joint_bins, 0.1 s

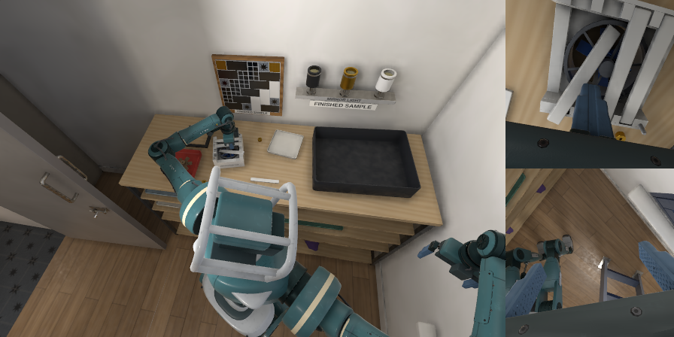R joints -2 115 17 100 118 -99 16, 362 -441 283, 0 0 -100, 0 -100 0, 110. L joints 59 84 -53 104 -92 96 -25, 385 457 104, -1 0 -100, 70 71 0, 0. Torso joints 380. Base. Camera -67 -175 1055, 37 41 -84, 66 -75 -7

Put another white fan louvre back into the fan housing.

128 128 128 128 128 128 128 255 128 128 128 127 130 127 123 58 128 128 128 128
